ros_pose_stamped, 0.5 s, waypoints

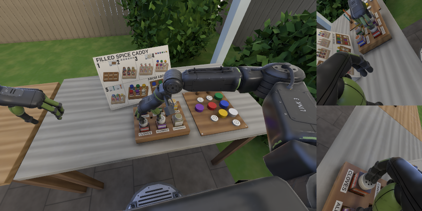R 400 -33 111, -2 -8 -100, 18 98 -9, 55, tips 15 10 124, 24 80 125, 6 80 124, -10 40 66, -21 39 59. L 409 333 212, -1 0 -100, -17 99 0, 61, tips 15 -9 125, 24 -85 126, 6 -85 125, -10 -40 66, -21 -39 60. Base. Head -11 50. Camera 94 -13 572, 63 -12 -76, -19 -98 0
right_pose: {position: {x: 0.4004, y: -0.0334, z: 0.1112}, orientation: {x: -0.088, y: -0.995, z: 0.043, w: 0.004}}
right_gripper: {position: 0.0550}
right_thumb: {thumb_x: 0.0147, thumb_y: 0.0097, thumb_z: 0.1245}
right_index: {index_x: 0.0236, index_y: 0.0796, index_z: 0.1245}
right_middle: {middle_x: 0.0061, middle_y: 0.0800, middle_z: 0.1242}
right_ring: {ring_x: -0.0102, ring_y: 0.0397, ring_z: 0.0662}
right_little: {little_x: -0.0213, little_y: 0.0392, little_z: 0.0594}
left_pose: {position: {x: 0.4091, y: 0.3330, z: 0.2117}, orientation: {x: 0.085, y: -0.996, z: 0.000, w: 0.003}}
left_gripper: {position: 0.0609}
left_thumb: {thumb_x: 0.0151, thumb_y: -0.0088, thumb_z: 0.1247}
left_index: {index_x: 0.0241, index_y: -0.0846, index_z: 0.1255}
left_middle: {middle_x: 0.0062, middle_y: -0.0848, middle_z: 0.1255}
left_ring: {ring_x: -0.0096, ring_y: -0.0404, ring_z: 0.0660}
left_little: {little_x: -0.0214, little_y: -0.0388, little_z: 0.0596}
base: {forward: 0.0000, left: 0.0000, turn_left: 0.000}
head: {pan: -0.190, tilt: 0.873}

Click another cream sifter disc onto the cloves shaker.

right_pose: {position: {x: 0.4000, y: -0.0376, z: 0.1275}, orientation: {x: -0.088, y: -0.994, z: 0.068, w: 0.009}}
right_gripper: {position: 0.0622}
right_thumb: {thumb_x: 0.0148, thumb_y: 0.0098, thumb_z: 0.1245}
right_index: {index_x: 0.0236, index_y: 0.0854, index_z: 0.1251}
right_middle: {middle_x: 0.0062, middle_y: 0.0864, middle_z: 0.1260}
right_ring: {ring_x: -0.0103, ring_y: 0.0398, ring_z: 0.0664}
right_little: {little_x: -0.0212, little_y: 0.0390, little_z: 0.0588}
left_pose: {position: {x: 0.4121, y: 0.3332, z: 0.2110}, orientation: {x: 0.085, y: -0.996, z: 0.000, w: 0.004}}
left_gripper: {position: 0.0611}
left_thumb: {thumb_x: 0.0151, thumb_y: -0.0084, thumb_z: 0.1247}
left_index: {index_x: 0.0242, index_y: -0.0847, index_z: 0.1255}
left_middle: {middle_x: 0.0062, middle_y: -0.0857, middle_z: 0.1254}
left_ring: {ring_x: -0.0096, ring_y: -0.0405, ring_z: 0.0655}
left_little: {little_x: -0.0212, little_y: -0.0388, little_z: 0.0597}
base: {forward: 0.0001, left: 0.0000, turn_left: 0.000}
head: {pan: -0.187, tilt: 0.873}
